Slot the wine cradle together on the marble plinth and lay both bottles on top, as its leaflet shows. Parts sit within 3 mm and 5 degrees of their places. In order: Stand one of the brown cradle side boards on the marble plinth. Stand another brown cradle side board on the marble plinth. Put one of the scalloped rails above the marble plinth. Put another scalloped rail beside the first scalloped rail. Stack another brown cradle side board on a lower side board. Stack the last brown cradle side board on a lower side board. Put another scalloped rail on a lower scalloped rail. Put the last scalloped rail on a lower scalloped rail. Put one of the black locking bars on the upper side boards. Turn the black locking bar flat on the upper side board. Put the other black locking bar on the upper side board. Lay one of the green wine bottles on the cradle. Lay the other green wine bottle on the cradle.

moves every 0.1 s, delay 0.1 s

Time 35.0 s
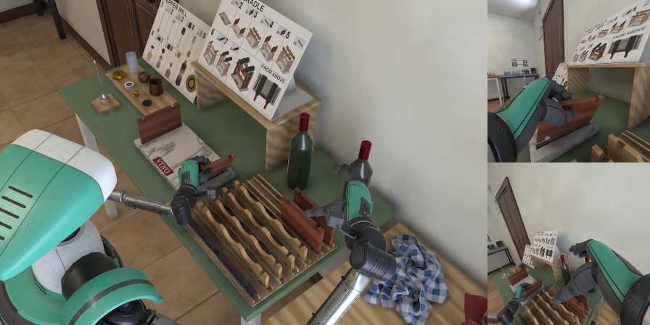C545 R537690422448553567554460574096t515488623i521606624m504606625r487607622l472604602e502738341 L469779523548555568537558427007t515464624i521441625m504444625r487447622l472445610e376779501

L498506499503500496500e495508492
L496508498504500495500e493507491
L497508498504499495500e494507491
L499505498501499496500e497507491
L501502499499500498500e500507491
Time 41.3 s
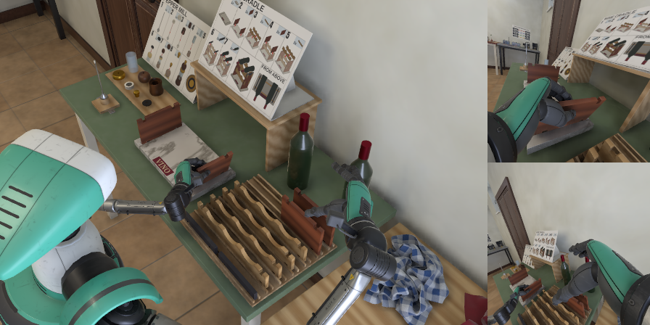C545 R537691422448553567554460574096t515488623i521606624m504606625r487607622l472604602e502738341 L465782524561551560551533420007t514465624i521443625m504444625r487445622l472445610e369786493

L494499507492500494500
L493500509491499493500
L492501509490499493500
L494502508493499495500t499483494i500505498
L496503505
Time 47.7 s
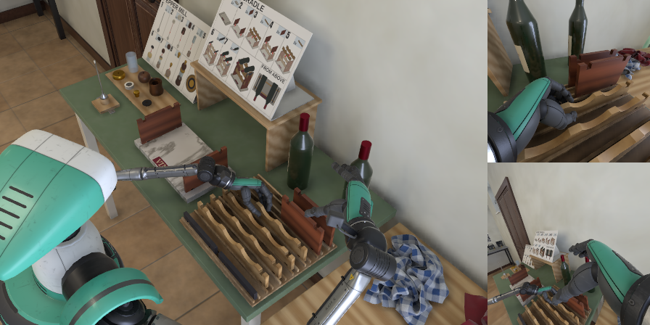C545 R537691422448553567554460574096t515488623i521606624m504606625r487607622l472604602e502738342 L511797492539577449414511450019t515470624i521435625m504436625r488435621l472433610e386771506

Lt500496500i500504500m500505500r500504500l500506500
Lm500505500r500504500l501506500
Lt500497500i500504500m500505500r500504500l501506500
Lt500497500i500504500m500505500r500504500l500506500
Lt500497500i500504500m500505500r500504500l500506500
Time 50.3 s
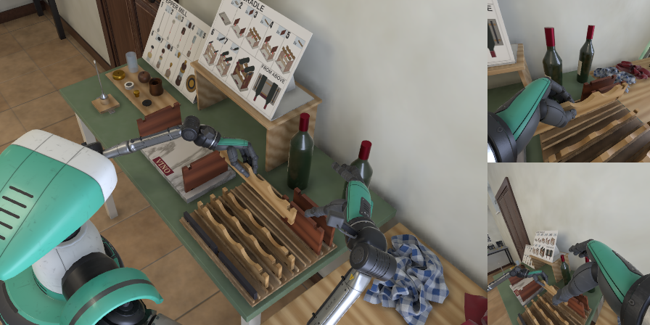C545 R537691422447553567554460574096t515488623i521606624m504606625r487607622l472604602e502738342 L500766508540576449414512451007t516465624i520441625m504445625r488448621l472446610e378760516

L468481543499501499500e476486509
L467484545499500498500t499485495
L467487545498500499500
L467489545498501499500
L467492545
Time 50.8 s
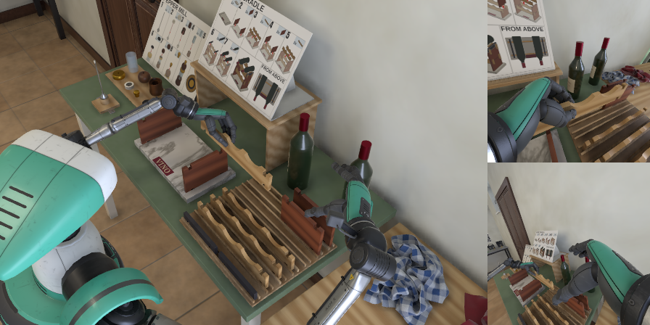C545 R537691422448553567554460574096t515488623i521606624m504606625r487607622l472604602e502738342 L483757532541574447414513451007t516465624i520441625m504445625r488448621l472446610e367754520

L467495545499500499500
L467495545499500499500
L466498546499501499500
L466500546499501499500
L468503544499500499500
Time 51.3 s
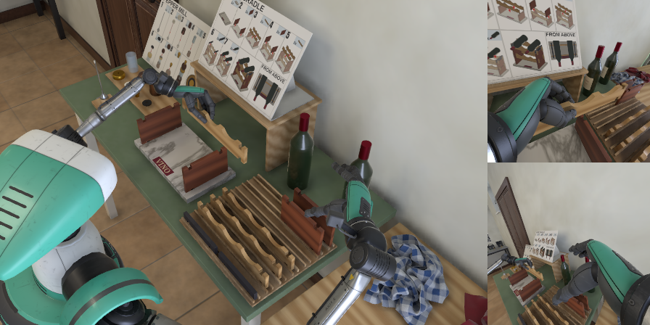C545 R537691422448553567554460574096t515488623i521606624m504606625r487607622l472604602e502738342 L468754553542573445414513452007t516465624i520441625m504445625r488448621l472446610e363751522

L470505541499500499500
L475509534
L481511525
L490511513500500500500
L496509505
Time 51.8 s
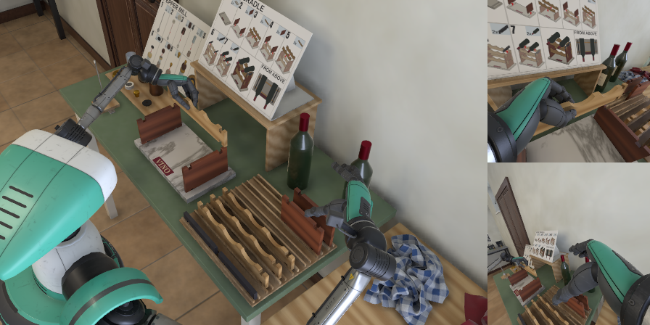C545 R537691422448553567554460574096t515488623i521606624m504606625r487607622l472604602e502738342 L452758576542571444413514452007t516465624i520441625m504445625r488448621l472446610e367746523

L499506501
hold
hold
hold
hold
L499508500501500499500
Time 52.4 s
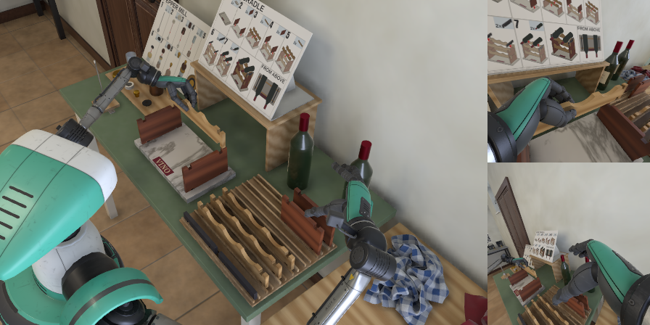C545 R537691422448553567554460574096t515488623i521606624m504606625r487607622l472604602e502738342 L451761577542571444413514452007t516465624i520441625m504445625r488448621l472446610e368746523

L498516501502500499500
L498518501e497504498
L499514500501500499500
L500510499
L500508499t498485495i500509497
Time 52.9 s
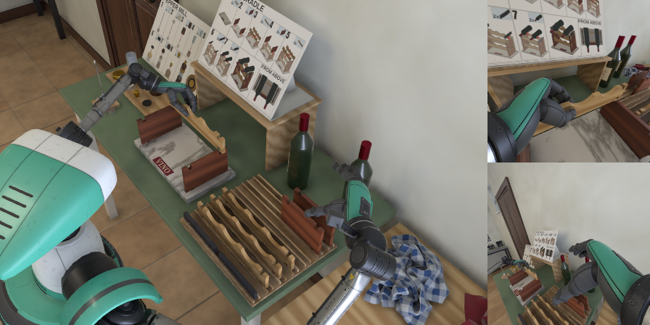C545 R537691422448553567554460574096t515488623i521606624m504606625r487607622l472604602e502738341 L451767577543571445413516452007t516465624i520441625m504445625r488448621l472446610e367748522

L501504500
L501503500500501500500
L499503500500500500500
L498502500
L498503500
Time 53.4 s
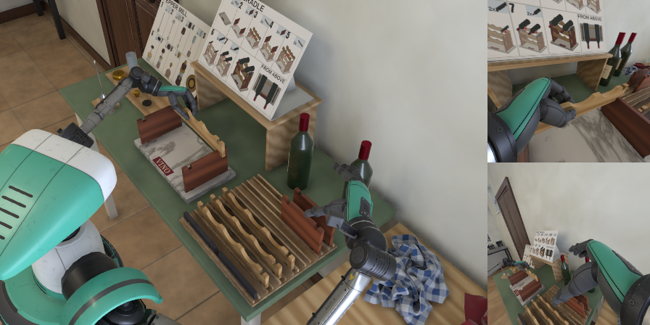C545 R537691422448553567554460574096t515488623i521606624m504606625r487607622l472604602e502738341 L451771577543572445413516453007t515465624i521442625m504445625r488448622l472446610e367750522

L500504500
L501505500
L501505500
L500505500
L499504500
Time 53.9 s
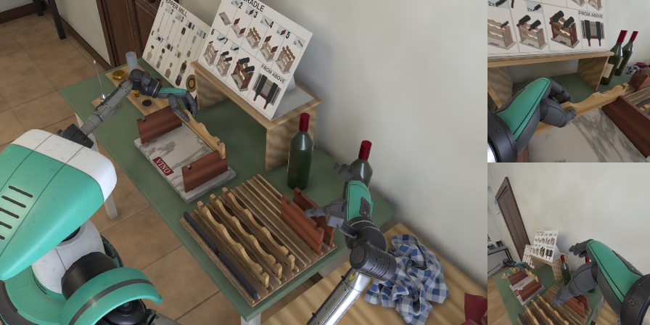C545 R537691422448553567554460574096t515488623i521606624m504606625r487607622l472604602e502738341 L451773577543572445414516453007t515465624i521442625m504445625r488448622l472446610e367750522

hold
L500501500
L500501500
hold
Lt499489497i500507498m500503499
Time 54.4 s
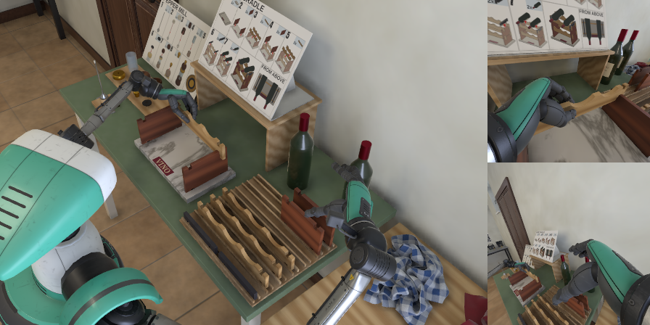C545 R537691422448553567554460574096t515488623i521606624m504606625r487607622l472604602e502738341 L451774578544572445414516452008t516466624i521441625m504444625r488447622l472446610e368751522

Lt500496499i500502499m500501499r500501500
L500500500t500501500i500499500m500499500r500499500
L500499500t500501500i500499500m500499500r500498500l500498500
Lt499502500i500498500m500498500r500498500l500497500
L500498500t499502500i500498500m500497500r500497500l500496500
L499497500m500498500r500498500l500498500
L498493502t500506500i500494500m500491500r500490500l500492500
L496488504t500505500i500495500r500489500l500492500
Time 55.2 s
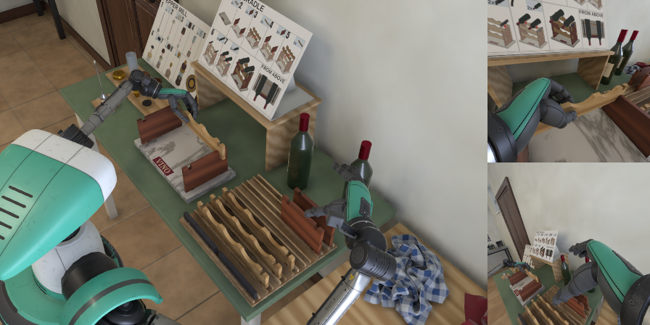C545 R537691422448553567554460574096t515488623i521606624m504606625r487607622l472604602e502738341 L451773578543572445413516453014t515469624i521438626m504441625r488444622l472442610e368750522

L496479505
L497470502r500495500l500494500
L503463491r500498500
L510461480500500501500
L517469468e482501499
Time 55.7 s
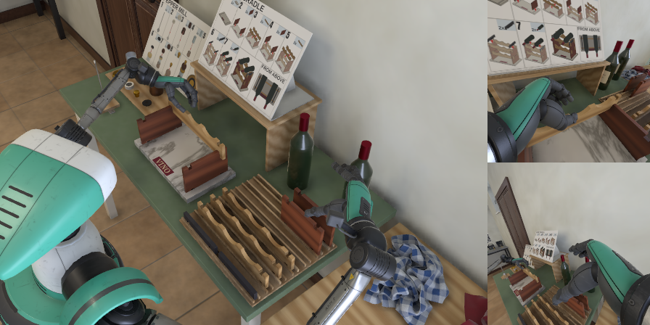C545 R537691422448553567554460574096t515488623i521606624m504606625r487607622l472604602e502738341 L450759577543572445414516452025t515473624i521433626m504433625r488433622l472431610e367747523

L522479459500500501500
L525490453500500501500
L526497452500500501500
L527502453500500501500
L527505454500499501500
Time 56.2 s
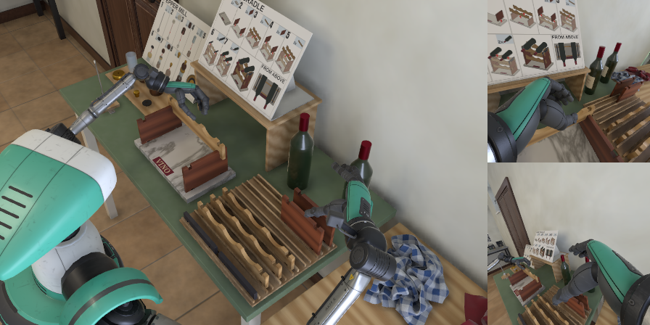C545 R537691422447553567554460574096t515488623i521606624m504606625r487607622l472604602e502738341 L462752554542573446413514452025t515474624i521433626m504433625r488433622l472431610e358749522

L527508453500499501500
L526510453500500501500e500505498
L526512454500500501500
L526513455
L526516455500500501500
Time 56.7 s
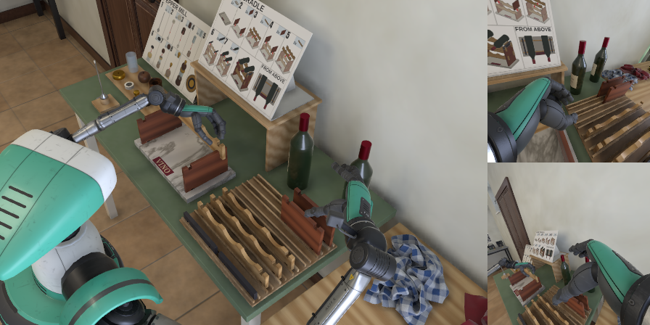C545 R537691422448553567554460574096t515488623i521606624m504606625r487607622l472604602e502738342 L476757529541574447414512451025t515474624i521433626m504433625r488433622l472431610e358752520

L526517455501500501500
L525518455501499501500
L525519456
L524521457500500501500
L524523457500500501500
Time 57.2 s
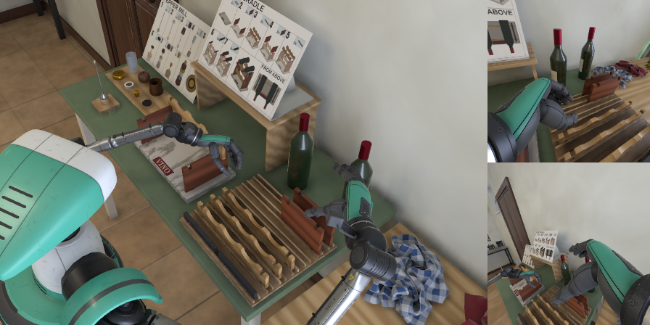C545 R537691422448553567554460574096t515488623i521606624m504606625r487607622l472604602e502738341 L489767506540575448414511451025t515474624i521433626m504433625r488433622l472431610e366759518

L523525459501499501500
L522527463501499501500
L517527471
L511525479
L505519489
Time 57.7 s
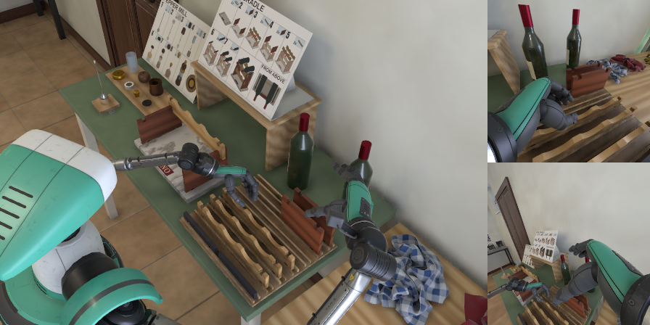C545 R537691422448553567554460574096t515488623i521606624m504606625r487607622l472604602e502738341 L500780487539577449414510450025t515474624i521433626m504433625r488433622l472431610e377768511

L502513497
L500507500
hold
hold
L499499500500500501500
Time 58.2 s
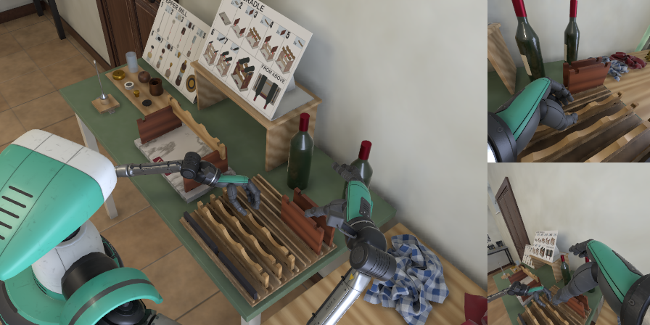C545 R537691422448553567554460574096t515488623i521606624m504606625r487607622l472604602e502738341 L501785485539576449414511450025t515474624i521433626m504433625r488433622l472431610e378771509

hold
hold
hold
L501506501501500499500
L501513501502500499500t500499500i500501500r500502500l500501500
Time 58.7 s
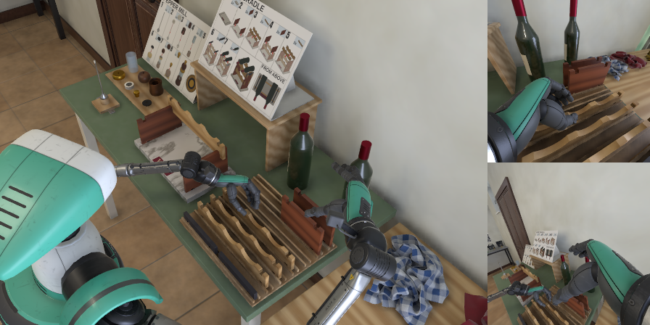C545 R537691422448553567554460574096t515488623i521606624m504606625r487607622l472604602e502738341 L500785485539577449414510450025t515474624i521433626m504433625r488433622l472431610e378770509

L500521501t500494499i500503499m500502499
L500525501t500497500i500502500m500502500r500502500l501502499
L500522500t500496499i500502499e497504498
L500515500t501493498i500504499m500502499l500501500
L499508500t500499500i500501500m500501500
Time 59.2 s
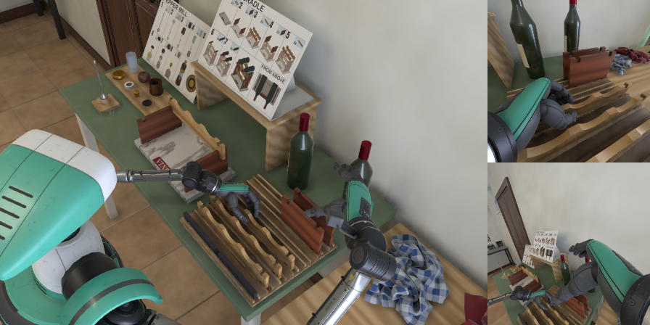C545 R537691422448553567554460574096t515488623i521606624m504606625r487607622l472604602e502738341 L501796485539577450414511451018t515469624i521436625m504435625r488435622l473433609e377773507

L500502500t500497500i500501500m500501500
Lt500495499i500503500m500501500
L500499500t500501501i500501501m500502500r500503500l500503500
Lt500502501i500503501m500504500r500505500l500506500
Lt500504501i500498500r500505500
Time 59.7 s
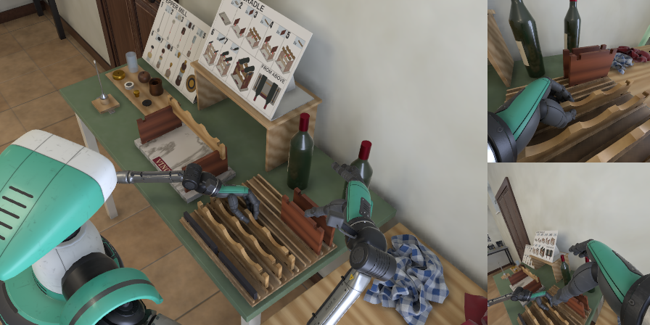C545 R537691422448553567554460574096t515488623i521606624m504606625r487607622l472604602e502738342 L501797485539577450414511451013t515466624i521438625m504437625r488436622l472435609e376773507

Lm500504500r500505500l500506500
Li500497500m500504500r500505500l500506500
Lm500504500r500505500l501506500
Lm500505500r500505500l501506500
Lm500505500r500505500
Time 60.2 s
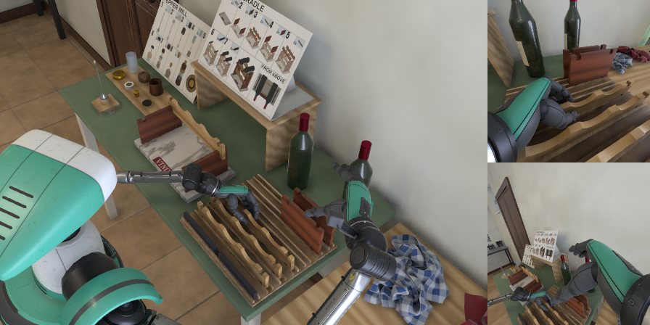C545 R537691422448553567554460574096t515488623i521606624m504606625r487607622l472604602e502738342 L501797485539577450414511451014t515469624i521436626m504443625r488444622l472444610e376773507

Lm500505500r500504500
Lt500494499i500504499m500501499r500499500l500497500
Lt501487496i500507498m500502498
Lt501482494i500509497m500503497
Lt501486495m500506497r500502499
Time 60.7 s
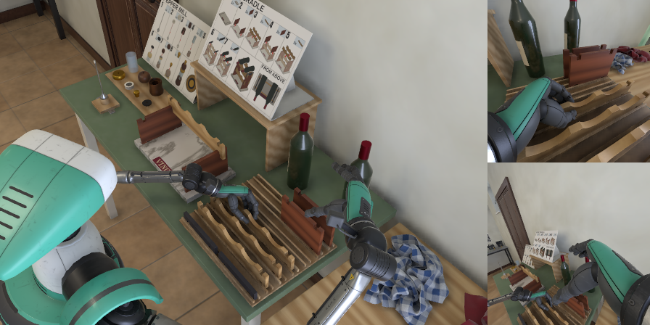C545 R537691422448553567554460574096t515488623i521606624m504606625r487607622l472604602e502738342 L501797485539577450414511451008t516465623i521440624m504444626r488445622l473444610e376773507

Li499507498m501508496r501505498l500501500
hold
hold
L500492500i500505498m500507497
L499484500
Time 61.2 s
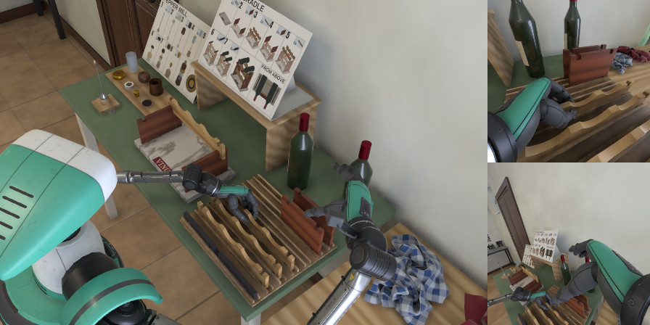C545 R537691422448553567554460574096t515488623i521606624m504606625r487607622l472604602e502738342 L501797485539577450414511451007t516465623i520442624m504444625r488447622l473445610e376773507

L498472501
L495464504
L488455511
L481451518499501499500t499486496i500506498r500501500
L475454524
